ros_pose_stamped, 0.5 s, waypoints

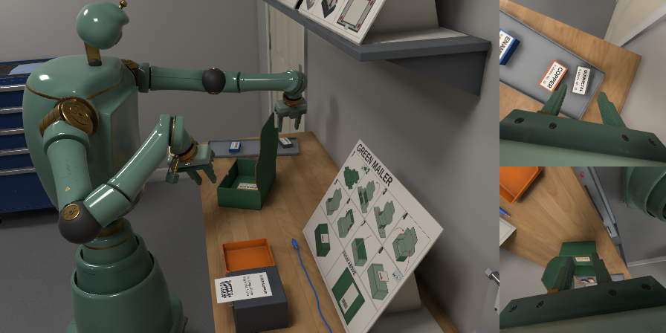R 416 -213 158, 25 45 -86, -97 17 -20, 33. L 642 343 86, -12 32 -94, 94 34 0, 58. Base. Camera 641 -1318 735, -8 89 -44, 100 7 -5
right_pose: {position: {x: 0.4157, y: -0.2132, z: 0.1580}, orientation: {x: -0.640, y: 0.720, z: 0.087, w: 0.254}}
right_gripper: {position: 0.0329}
left_pose: {position: {x: 0.6418, y: 0.3431, z: 0.0864}, orientation: {x: -0.567, y: -0.805, z: -0.101, w: 0.143}}
left_gripper: {position: 0.0578}
base: {forward: 0.0000, left: 0.0000, turn_left: 0.000}

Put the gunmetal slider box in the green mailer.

right_pose: {position: {x: 0.4156, y: -0.2132, z: 0.1580}, orientation: {x: -0.640, y: 0.720, z: 0.086, w: 0.254}}
left_pose: {position: {x: 0.6292, y: 0.3656, z: 0.0296}, orientation: {x: -0.572, y: -0.801, z: -0.102, w: 0.143}}
left_gripper: {position: 0.0497}
base: {forward: 0.0000, left: 0.0001, turn_left: 0.000}
